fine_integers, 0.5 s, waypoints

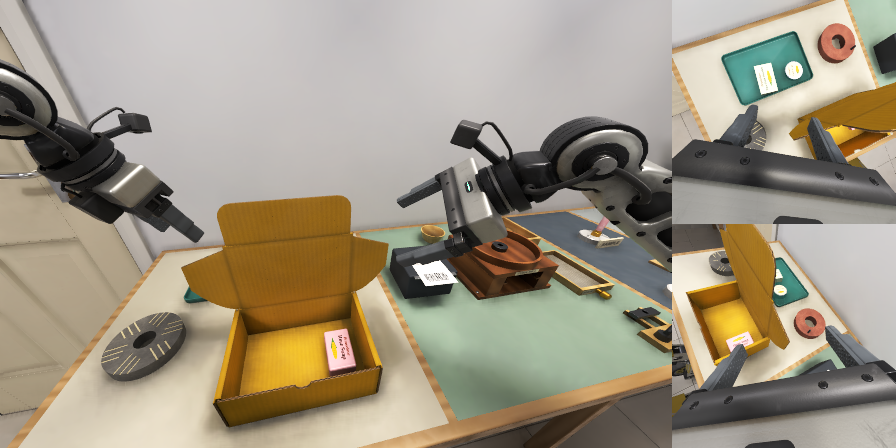R 415 -179 245, 48 59 -64, 88 -33 36, 110. L 480 188 242, 36 -26 -89, -55 -83 2, 71. Base. Camera 129 -15 430, 85 -15 -50, -17 -99 0
41531,-17868,24510,-20920,-17100,-12345,11000,48002,18768,24178,27992,-8396,6538,7067,0,0,0

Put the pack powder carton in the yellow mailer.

41545,-17878,24488,-20922,-17101,-12338,11000,58682,17510,6774,30352,-1987,6799,7067,1,0,0
